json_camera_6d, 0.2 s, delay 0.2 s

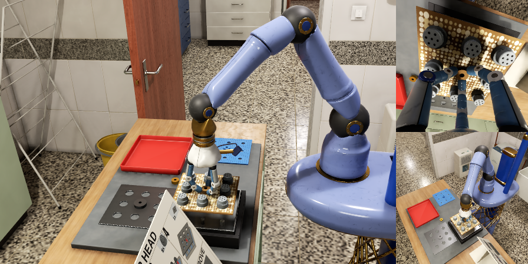R 22 158 1194, 4 88 48, -44 44 -78, 20, tips 0 -18 146, 16 9 146, -15 9 147. Base. Camera 841, -5 -88 -48
{"arm": {"position": [0.022, 0.158, 1.194], "rotation": [0.899, 0.179, -0.400, -0.436, 0.444, -0.782], "gripper": 0.020, "thumb": [0.000, -0.018, 0.146], "index": [0.016, 0.009, 0.146], "middle": [-0.015, 0.009, 0.147]}, "base": [0.000, 0.000, 0.000]}

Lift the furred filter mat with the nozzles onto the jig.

{"arm": {"position": [0.036, 0.124, 1.244], "rotation": [0.899, 0.177, -0.401, -0.436, 0.445, -0.782], "gripper": 0.005, "thumb": [0.000, -0.010, 0.143], "index": [0.004, 0.003, 0.141], "middle": [-0.003, 0.002, 0.141]}, "base": [0.000, 0.000, 0.000]}
